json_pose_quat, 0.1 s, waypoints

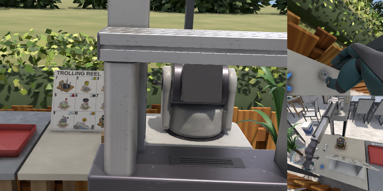R 919 9 61, 0 0 -100, 98 -19 0, 36, tips 15 23 122, 24 73 123, 6 73 123, -9 31 78, -18 32 71. Base. Camera -765 124 621, 96 2 -29, 3 -100 3
{"arm": {"position": [0.919, 0.009, 0.061], "rotation": [0.001, 0.771, 0.637, 0.001], "gripper": 0.036, "thumb": [0.015, 0.023, 0.122], "index": [0.024, 0.073, 0.123], "middle": [0.006, 0.073, 0.123], "ring": [-0.009, 0.031, 0.078], "little": [-0.018, 0.032, 0.071]}, "base": [0.000, 0.000, 0.000]}

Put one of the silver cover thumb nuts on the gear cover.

{"arm": {"position": [0.919, 0.014, 0.031], "gripper": 0.035, "thumb": [0.015, 0.022, 0.122]}}
